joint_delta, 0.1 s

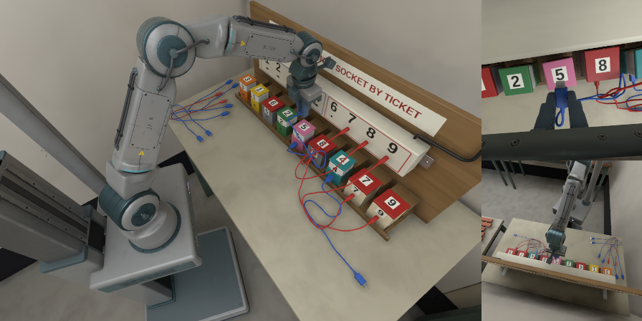R joints -35 34 -23 85 15 60 -6, 610 193 199, 8 2 -100, 25 -97 0, 16. Torso joints 494. Base. Camera 314 -368 784, 7 60 -80, 96 -25 -10

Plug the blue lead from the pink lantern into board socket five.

R517530514445503520474484 B500500500
